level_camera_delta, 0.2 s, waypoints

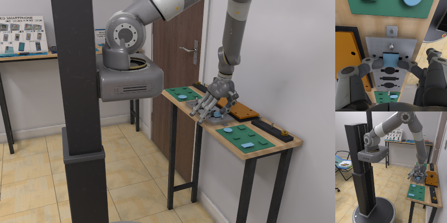R 235 552 1242, -8 99 14, -91 -1 -42, 31, tips 0 -30 158, 30 100 175, 0 25 160, -30 106 172. Base. Camera 1427, 1 40 91, 100 -3 0

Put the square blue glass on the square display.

R502504500499500500485t500504498i500500500m500492497r500502499 B500500500
